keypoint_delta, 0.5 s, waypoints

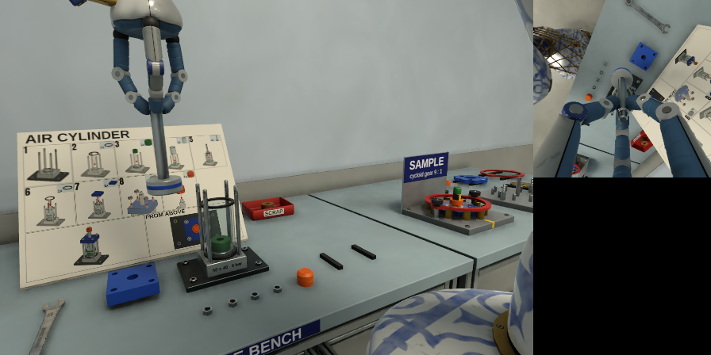R -152 -25 421, -1 100 0, -42 0 91, 9, tips 0 -12 146, 11 7 147, -11 7 146. Base. Camera 1126, -1 20 98, 100 4 0

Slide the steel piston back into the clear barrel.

R557502593503499497499499505t500520488i474483480m525486481 B500500500
